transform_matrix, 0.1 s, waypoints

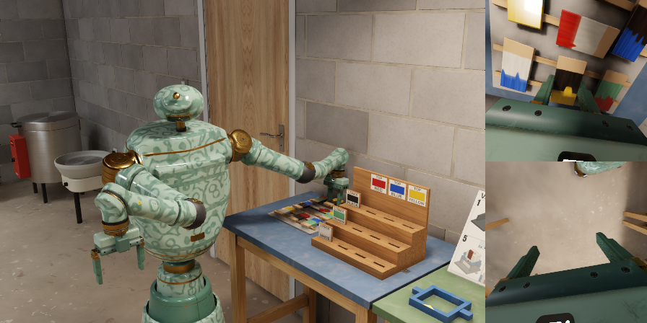R 407 -399 995, 0 0 -100, 0 100 0, 110. L 111 763 813, 1 -10 -99, -100 -4 0, 44. Base. Camera 1594 -861 1663, -77 57 -29, 60 80 -3
right matrix: -1.000 0.000 0.000 0.407 0.000 1.000 -0.001 -0.399 0.000 -0.001 -1.000 0.995; gripper: 0.110
left matrix: 0.038 -0.999 0.008 0.111 -0.994 -0.039 -0.104 0.763 0.104 -0.004 -0.995 0.813; gripper: 0.044
base: 0.000 0.000 0.000

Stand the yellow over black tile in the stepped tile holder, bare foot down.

right matrix: -1.000 0.000 0.000 0.407 0.000 1.000 0.000 -0.400 0.000 0.000 -1.000 0.995
left matrix: 0.027 -1.000 0.008 0.135 -1.000 -0.027 -0.011 0.723 0.011 -0.008 -1.000 0.883; gripper: 0.035
base: 0.000 0.000 -0.001
